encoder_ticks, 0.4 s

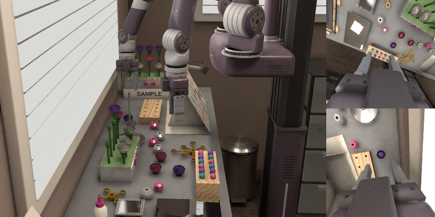R joints 12 60 18 78 24 30 -123, 496 -233 159, -1 21 -98, 100 0 -1, 59. L joints 39 5 51 109 1 16 -25, 269 358 269, -1 -1 -100, 25 -97 0, 51. Torso joints 885. Base. Camera 249 1563 741, 5 -93 -35, -100 -5 0
2182,2725,2251,2932,2326,2390,643,59,2495,2106,2630,3284,2055,2226,1761,51,885,0,0,2048

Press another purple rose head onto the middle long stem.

2182,2914,2150,2892,2364,2339,601,59,2495,2101,2652,3267,2053,2225,1763,51,889,0,0,2048
